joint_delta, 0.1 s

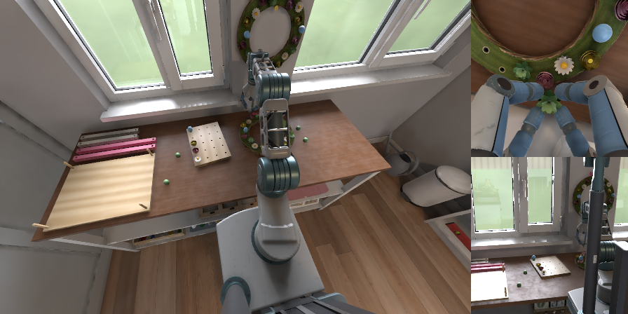R joints 12 -5 45 60 1 70 -70, 736 -99 901, 8 -2 -100, 46 89 2, 26, tips 0 -23 156, 23 0 156, 0 22 157, -23 0 156. Torso joints 529. Base. Camera 10 148 1490, 56 -12 -82, -21 -98 0

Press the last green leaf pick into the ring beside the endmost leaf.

R526524569384482548452485t500521489i468500480m500466479r532500481 B500500500
